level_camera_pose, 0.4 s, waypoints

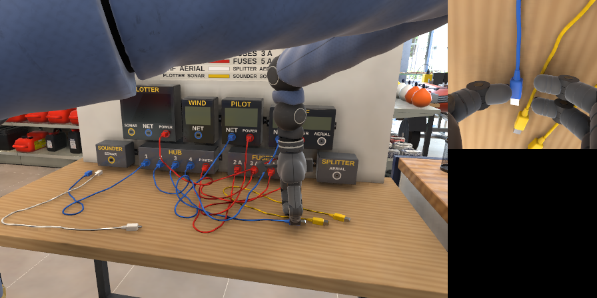R 176 397 746, 9 100 -2, 12 1 99, 24, tips 0 -24 159, 15 22 160, -15 22 160. Base. Camera 413, 0 28 96, 100 0 0
R544599436509600498512501599024t500500500i500500500m500500500 B500500500

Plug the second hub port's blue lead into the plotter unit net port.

R544599437509600498512501599024t500500501
